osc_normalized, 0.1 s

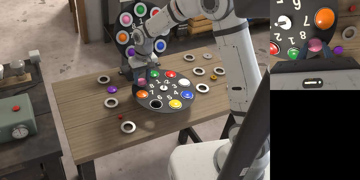R 496 243 91, 0 0 -100, -23 97 0, 43. Camera -356 446 847, 72 -15 -68, -18 -98 2

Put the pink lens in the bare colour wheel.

[0.001, 0.000, -0.002, 0.000, 0.000, 0.000, -0.05]
